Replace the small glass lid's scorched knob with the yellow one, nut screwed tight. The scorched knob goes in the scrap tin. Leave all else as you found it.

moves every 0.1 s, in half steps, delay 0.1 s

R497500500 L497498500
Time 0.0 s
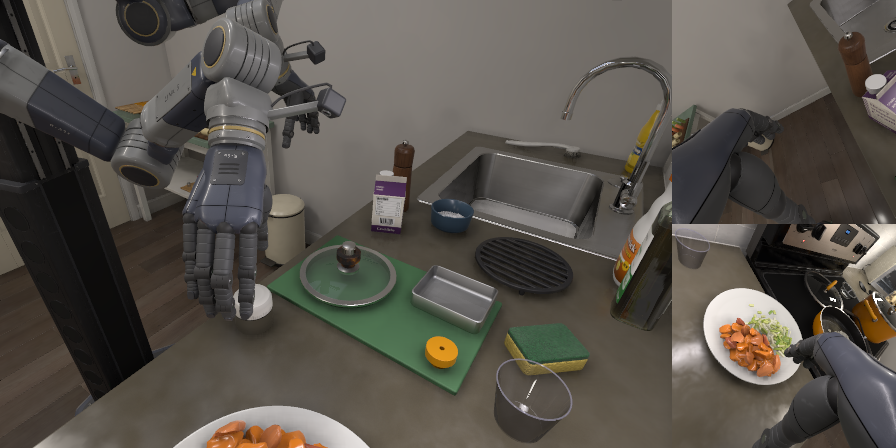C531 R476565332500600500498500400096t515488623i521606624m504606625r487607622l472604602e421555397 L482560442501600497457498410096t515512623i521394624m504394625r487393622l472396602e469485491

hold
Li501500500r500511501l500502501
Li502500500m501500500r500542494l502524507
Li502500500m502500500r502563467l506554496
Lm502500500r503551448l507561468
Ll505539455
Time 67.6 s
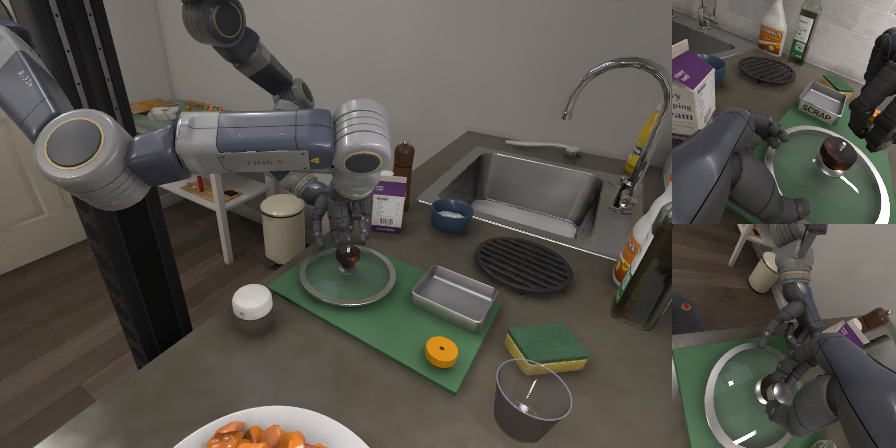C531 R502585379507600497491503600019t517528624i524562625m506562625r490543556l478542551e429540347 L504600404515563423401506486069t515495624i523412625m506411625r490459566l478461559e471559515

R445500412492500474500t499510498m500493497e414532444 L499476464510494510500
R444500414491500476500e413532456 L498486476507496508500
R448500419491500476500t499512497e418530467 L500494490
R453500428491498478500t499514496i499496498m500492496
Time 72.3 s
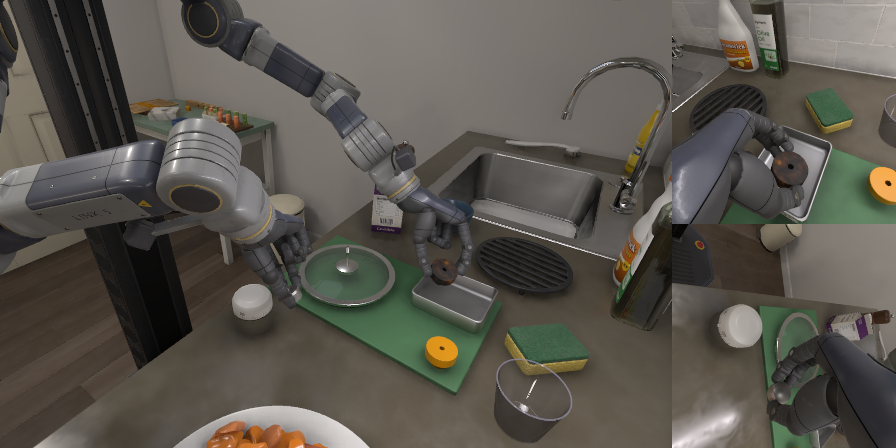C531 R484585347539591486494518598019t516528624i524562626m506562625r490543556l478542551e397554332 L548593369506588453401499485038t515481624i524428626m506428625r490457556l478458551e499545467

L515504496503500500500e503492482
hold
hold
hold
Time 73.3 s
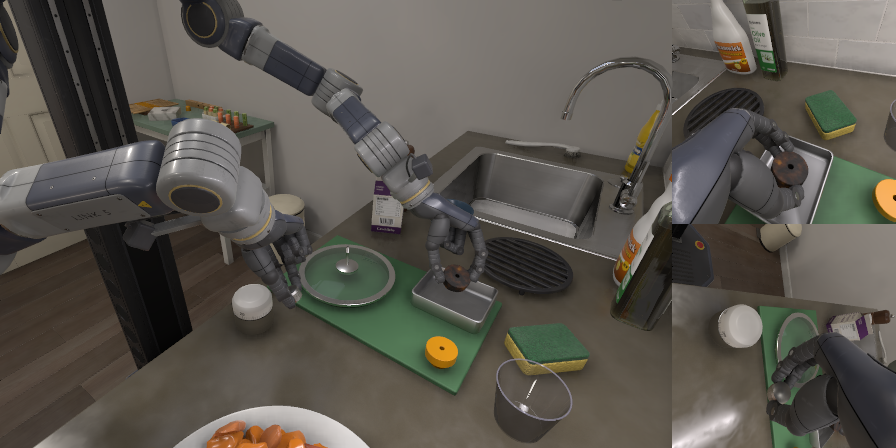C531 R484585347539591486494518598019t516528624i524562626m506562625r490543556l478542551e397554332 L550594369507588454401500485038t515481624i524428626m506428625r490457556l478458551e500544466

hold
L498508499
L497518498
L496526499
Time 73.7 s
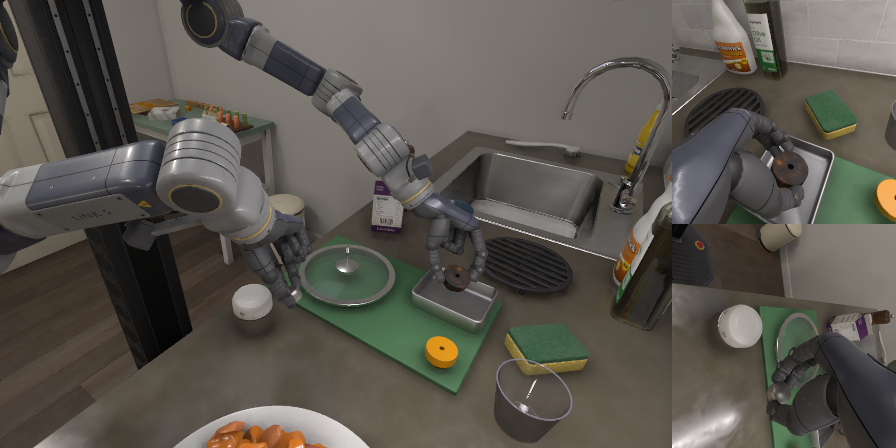C531 R484585347539591486494518598019t516528624i524562626m506562625r490543556l478542551e397554332 L550595369507588454401500485038t515481624i524428626m506428625r490457556l478458551e499545465

L497528500
L499524502
L499518502
L498512503
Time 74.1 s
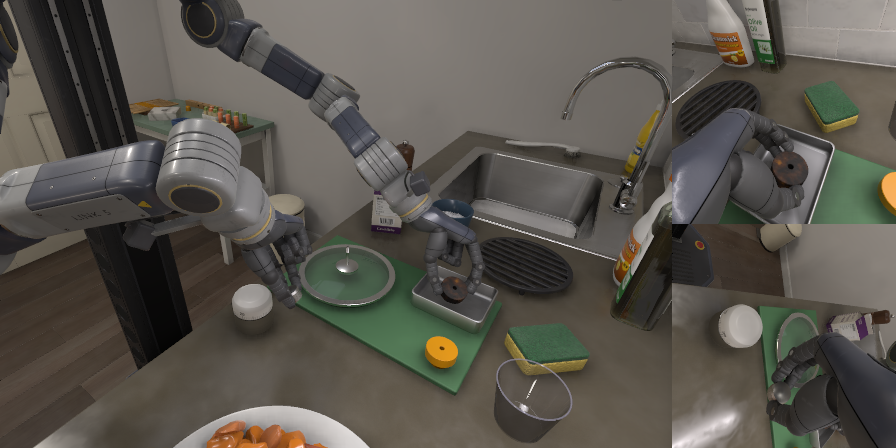C531 R484585347539591486494518598019t516528624i524562626m506562625r490543556l478542551e397554332 L550600369507588454401500486038t515481624i524428626m506428625r490457556l478458551e498547464

L497506500
L497502500
hold
hold
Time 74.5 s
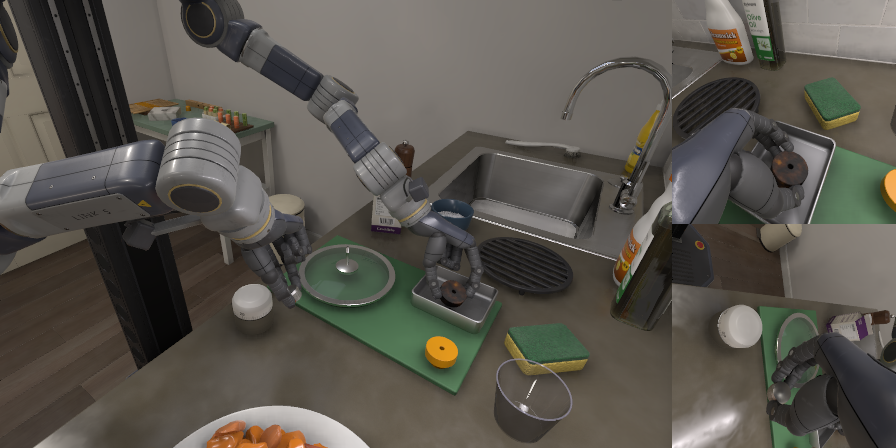C531 R484585347539591486494518598019t516528624i524562626m506562625r490543556l478542551e397554332 L550602369507588454401500485038t515481624i524428626m506428625r490457556l478458551e497548464

Lt500491499i499505499m500504499
Lt499500500i500500501m500501500
Lt500501500i500498500m500498500
Lt500502500i500497500m500497500
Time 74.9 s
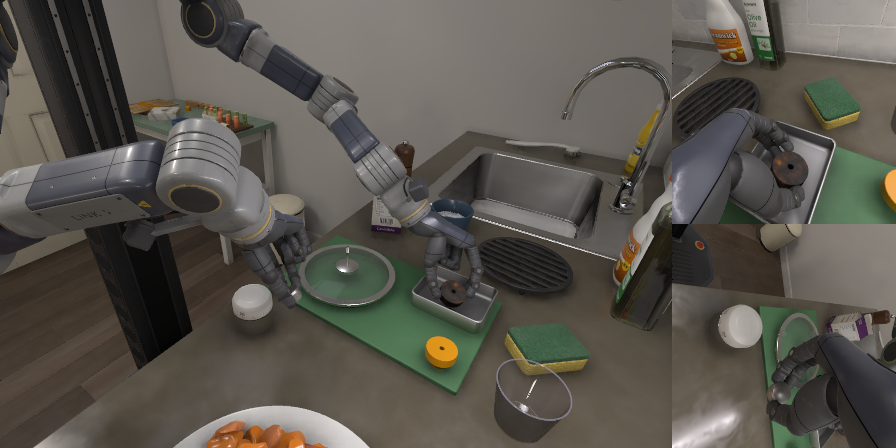C531 R484585347539591486494518598019t516528624i524562626m506562625r490543556l478542551e397554332 L550602369507588454401500485041t515483625i524427626m506427625r490457556l478458551e497548464

Lt500503500i500496499m500496500
Lt500507500i500491500m500492500r500501502l500501501
L499492502t500510500i500488500m500489500r500503503l501503503
L499484502r500502506l500501504
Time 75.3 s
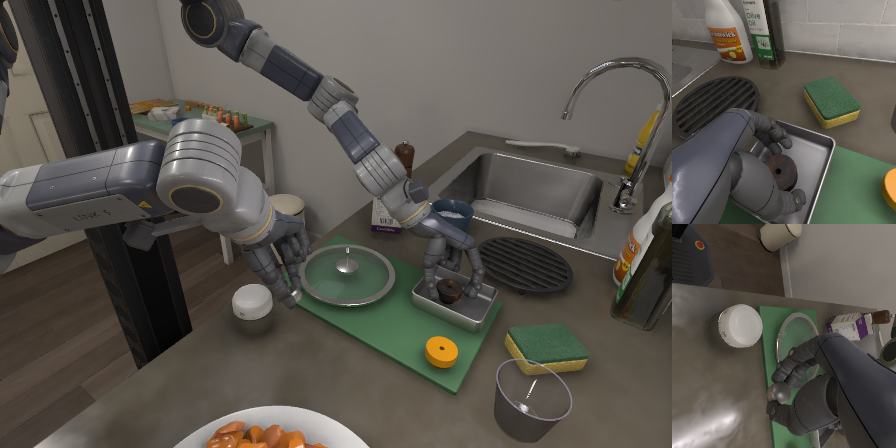C531 R484585347539591486494518598019t516528624i524562626m506562625r490543556l478542551e397554332 L550602368506588454401500486052t515487625i524420626m506421626r490458557l478459551e497548464

L496472499498500499500t500504500i500495499r500501504l500501503e508486499
L493464492497498498500l501501506
L486468475492498497500r500500502
L477474453485496497500r500500502
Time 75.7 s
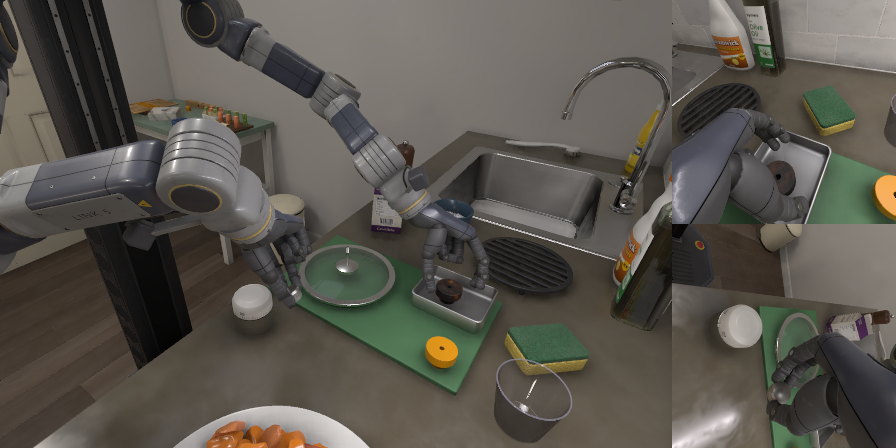C531 R484585347539591486494518598019t516528624i524562626m506562625r490543556l478542551e397554332 L549596366508587451401501485065t515493625i524413625m506414625r490460562l479461558e498546463

L469488435478494496500r500500502
L462500420474494495500r500500502e480510446
L459512418474494495500r500500502e475510439
L463518425475494494500r500500502e470512440
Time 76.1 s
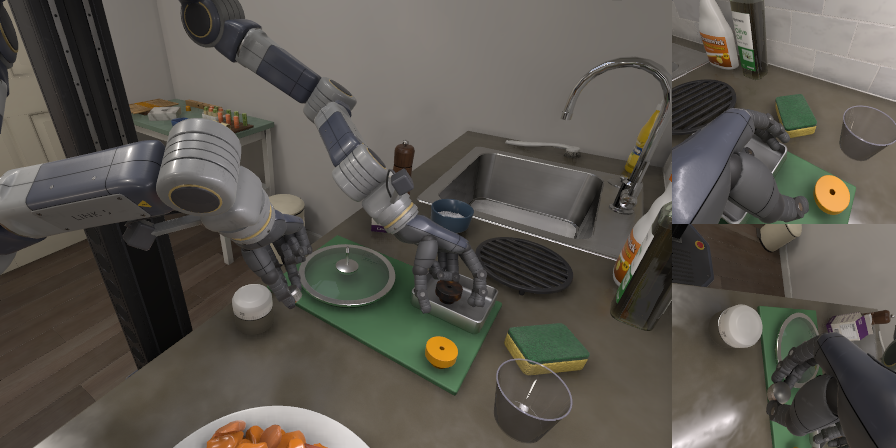C531 R484585347539591486494518598019t516528624i524562626m506562625r490543556l478542551e397554332 L542595349513577437402500480065t515493625i524413625m506414625r490460565l479461559e494548453

L475518447481496496500
L484510468487496498500
L491504488
hold
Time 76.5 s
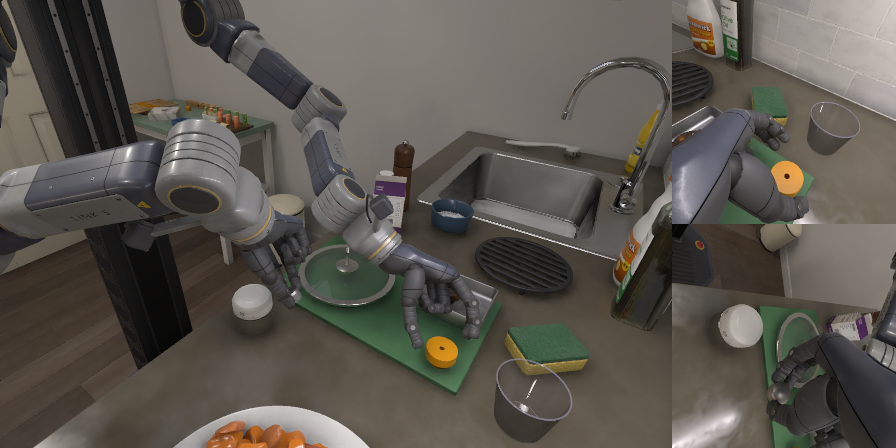C531 R484585347539591486494518598019t516528624i524562626m506562625r490543556l478542551e397554332 L538598340516569430403500477065t515493625i524413625m506414625r490460566l479461559e490550446

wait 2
R499498502
L499498502
L499502502t500496500i500506500m500505500
L499512502
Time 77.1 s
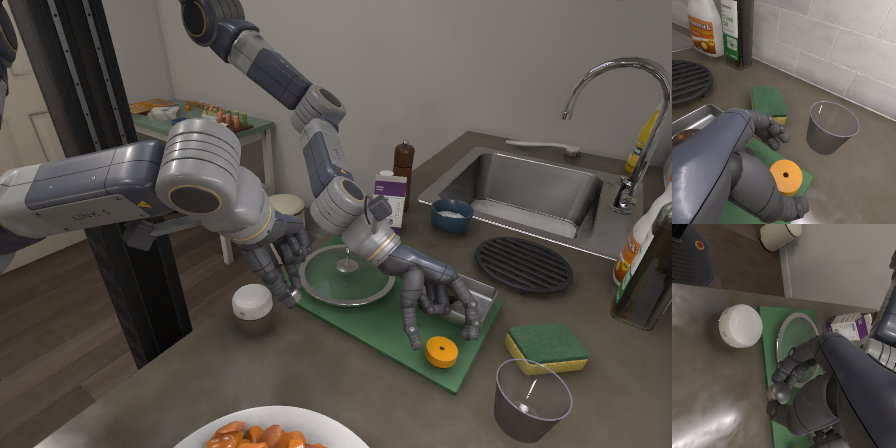C531 R484585347539591486494518598019t516528624i524562626m506562625r490543556l478542551e397554332 L538598340516569430403500477065t515493625i524413625m506414625r490460566l479461559e490550446

L499520502t500496500i500506500m500505500
L500522503t500496500i500505500m501505500
L499518504500502500500t500496500i500505500m501505500
L498512503t500496500i500505500m500505500
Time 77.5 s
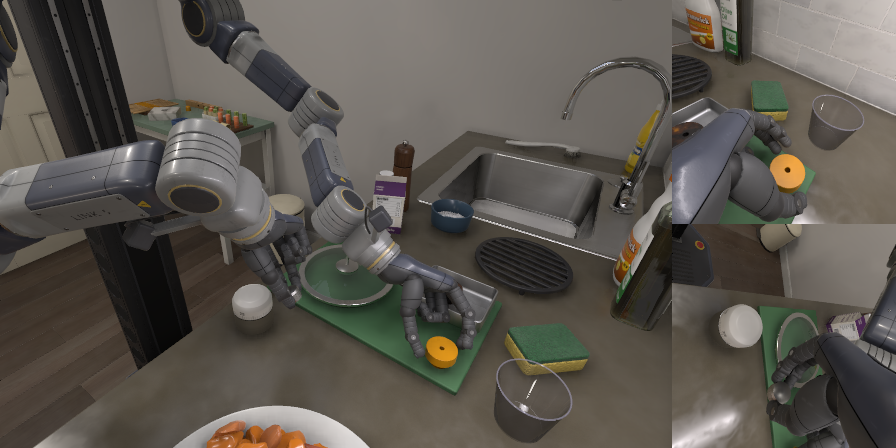C531 R484585347539591486494518598019t516528624i524562626m506562625r490543556l478542551e397554332 L538602340516570430403500478052t515488625i524421625m506421626r490460566l479461559e489551445

L498506503t500496500i500505500m500505500
L499502502t500496500i500505500m500505500
Lt500496500i500505500m500505500
Lt500495500i500504500m500505500
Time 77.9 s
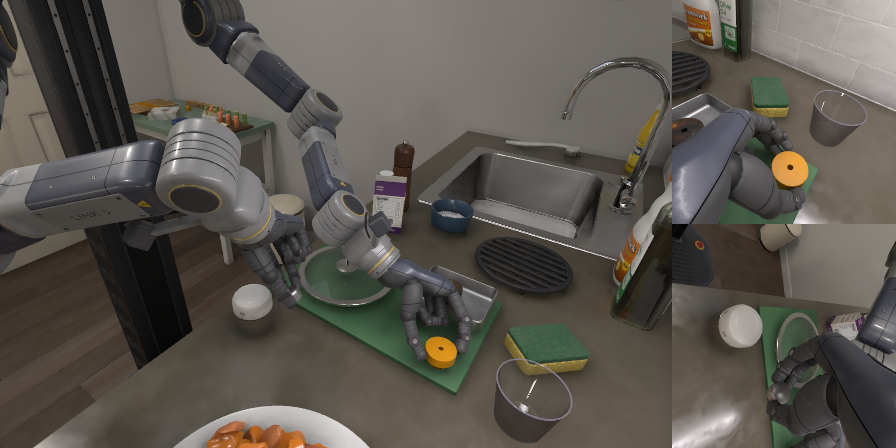C531 R484585347539591486494518598019t516528624i524562626m506562625r490543556l478542551e397554332 L538604340516570430402500478042t515484625i524427625m506427626r490460566l479461559e488552445

Lt500499500i499500500m500501500
Lt501493499i499502500m500503499r500500499
L498494503t501486498i499505499m500506498r500500497l500500498
L498488503t501481496i499508498m499509497l501500497
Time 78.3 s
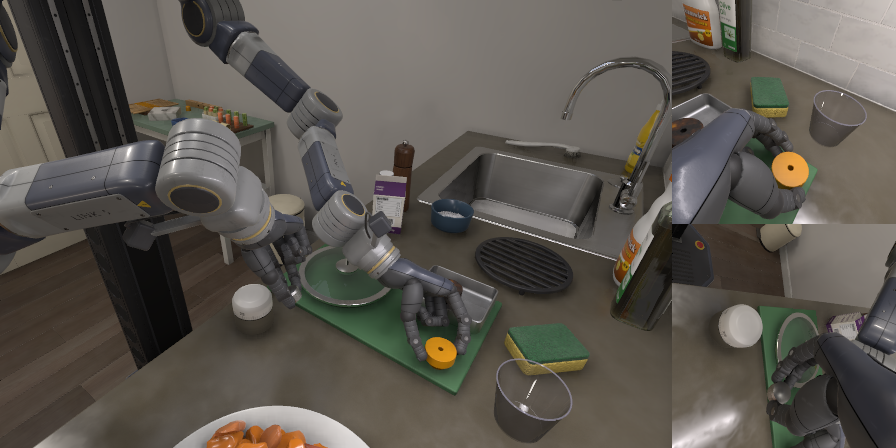C531 R484585347539591486494518598019t516528624i524562626m506562625r490543556l478542551e397554332 L538604340516570430402500478040t515483625i523428625m506428626r490460565l479461559e488552445

L497474508r500500497
L493460512t501482496i499510498m500511497r500500497l501499497
L483454527e519496534
L468452546r500500497l500500498
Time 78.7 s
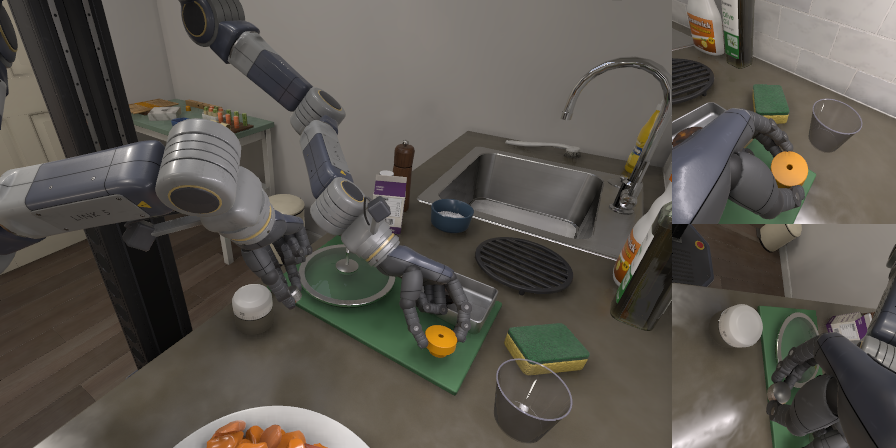C531 R484585347539591486494518598019t516528624i524562626m506562625r490543556l478542551e397554332 L536596343516569430402500478038t515482624i523429625m506429626r490460561l479460555e491551450

L457452565500502500500r500500497l500500498
L449456576e503522580
L444464583500502500500i499508498m499509497r500499498l500499498e498522580
L443472584500502500500e488524580
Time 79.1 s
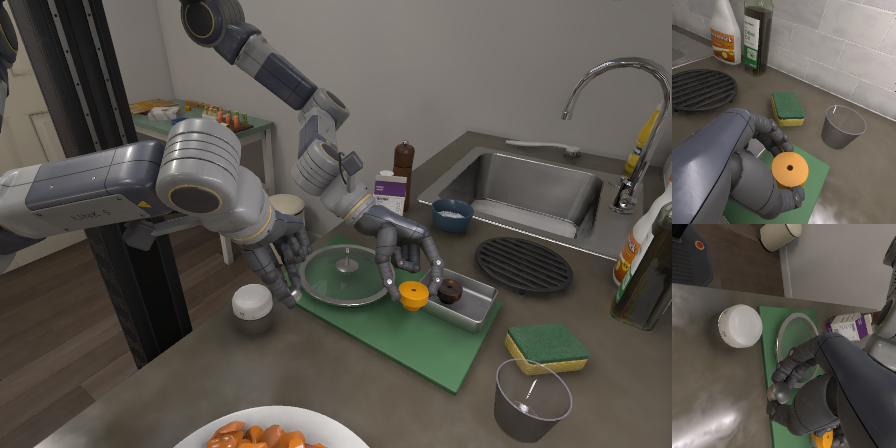C531 R484585347539591486494518598019t516528624i524562626m506562625r490543556l478542551e397554332 L526587358515569430402500479038t515482624i523430625m506429626r490460558l479460553e492556467

L441482586e478528581
L440490588500502500500r499499499l500499499e469528582
L439498586500504500500e464526583
L441500583e461520580
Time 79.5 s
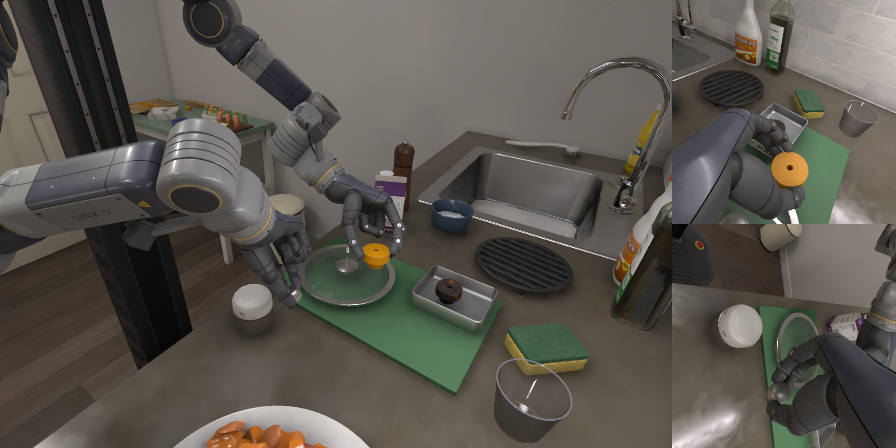C531 R484585347539591486494518598019t516528624i524562626m506562625r490543556l478542551e397554332 L514584377514569429402500481038t515482624i523429625m506429626r490458557l478459552e486562485

Rm499493498 L451502570t500481497r500499499l500499499e467512565
L466502547
L481502526
hold
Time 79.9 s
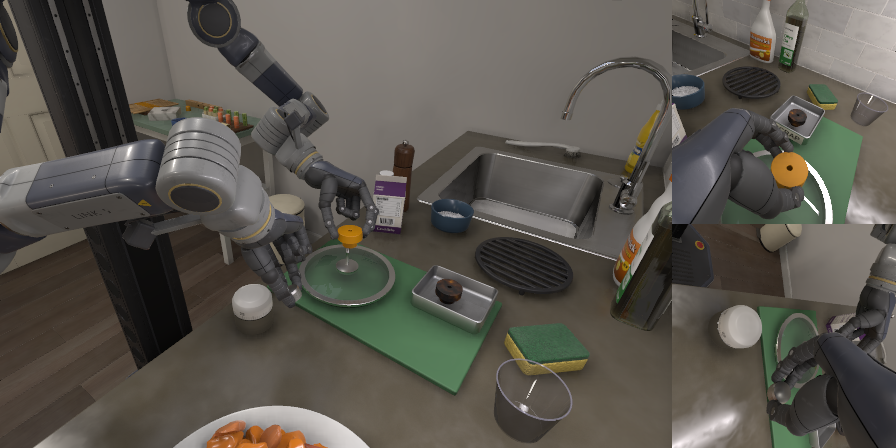C531 R484585347539591486494518598019t516529624i524562626m505563625r490543556l478542551e397554332 L507585387514569429402500481038t514482625i523429625m506429626r490458556l478458551e481563494

L496500502
hold
hold
hold
hold
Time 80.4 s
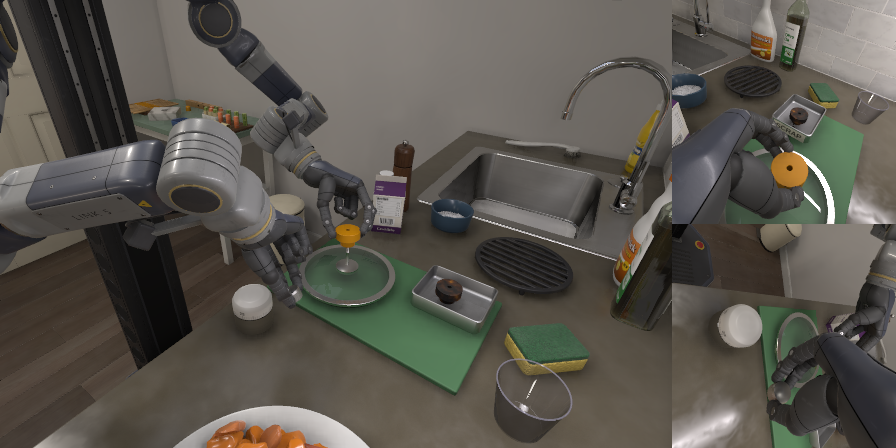C531 R484585347539591486494518598019t516529624i524562626m505563625r490543556l478542551e397554332 L506585388514569429402500481038t514482625i523429625m506429626r490458556l478458551e480563495

L500502500500502497500
L502506501500502493500
L500508503499500494500
L497508500
L497508500
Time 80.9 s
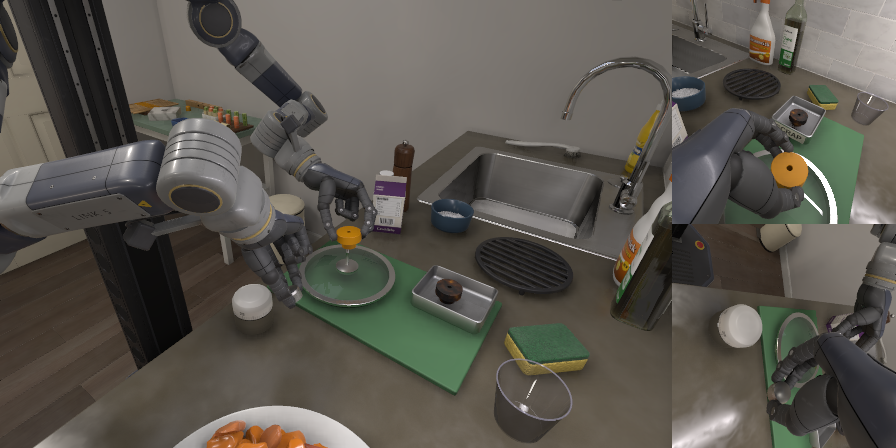C531 R484585347539591486494518598019t516529624i524562626m505563625r490543556l478542551e397554332 L507586388515569429402503482038t514482625i523429625m506429626r490458556l478458551e479564496

L497508500
L499510502
L499510502
L499510502
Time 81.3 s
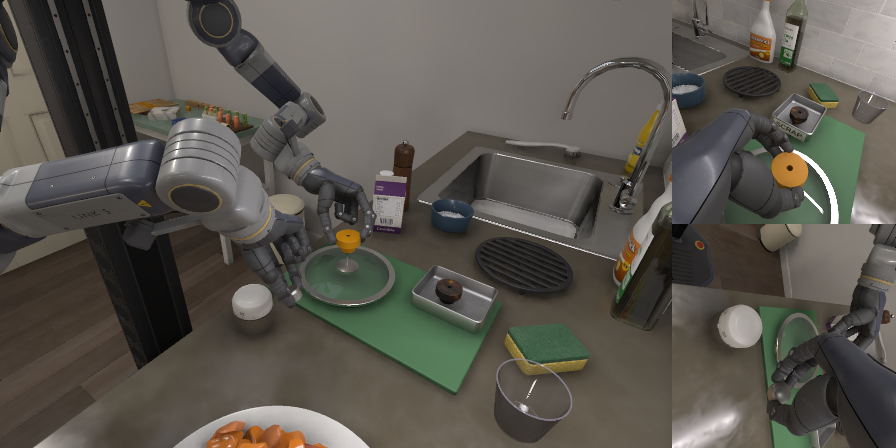C531 R484585347539591486494518598019t516529624i524562626m505563625r490543556l478542551e397554332 L506588388515569429402503482038t514482625i523430625m506429626r490458556l478458551e478564496

L499510502
L499510502
L499510502
Rt499510497i499497499m500492496 L499510502
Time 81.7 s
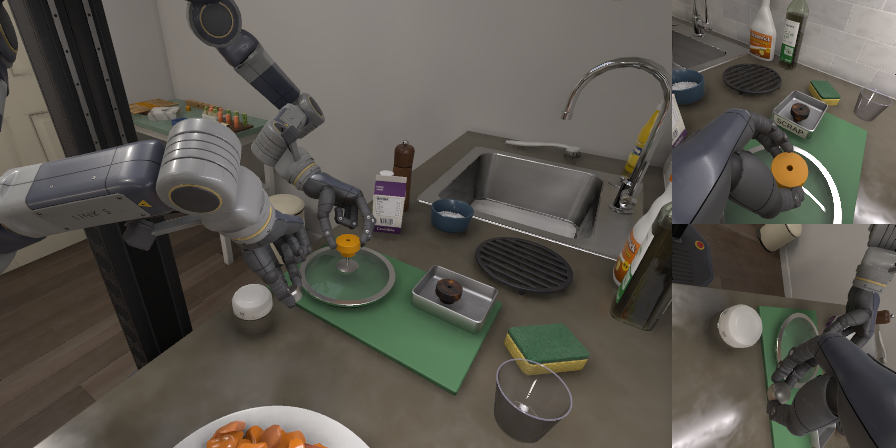C531 R484585347539591486494518598019t516529624i524562626m505563625r490543556l478542551e397554332 L506591388515569429402503482038t514482625i523430625m506429625r490458556l478458551e478565497

L499510502
L497510500
L497510500
L499510502e504498498
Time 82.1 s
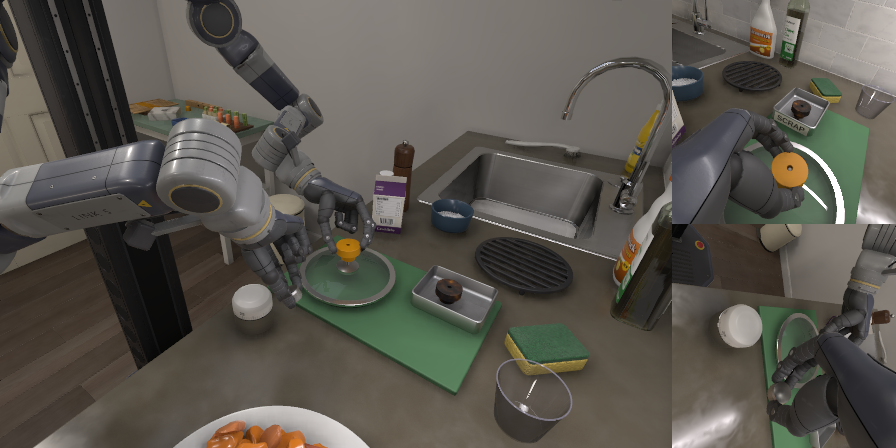C531 R484585347539591486494518598019t515528624i524562625m505562625r490543556l478542551e397554332 L506593388515569429402503482038t514482625i523429625m506429625r490458556l478458551e477565497

L499510502
L497510500
L497508500
L499504502
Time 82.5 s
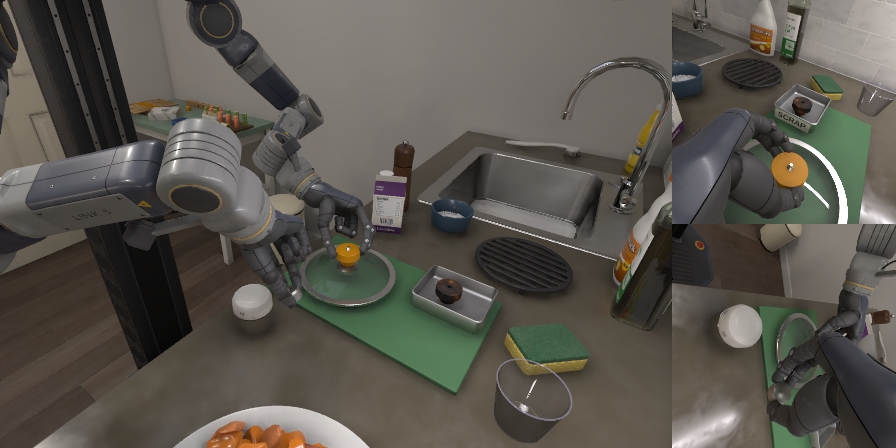C531 R484585347539591486494518598019t515528624i524562625m505562625r490543556l478542551e397554332 L507595388516569429402503482038t514482625i523429625m506429625r490458556l478458551e477565497

hold
hold
Rt499516495i499495498m500491496 Lt500490499i500504500m500505499
R499498504t499517495m500490496 Lt500501500i500501500m500501500
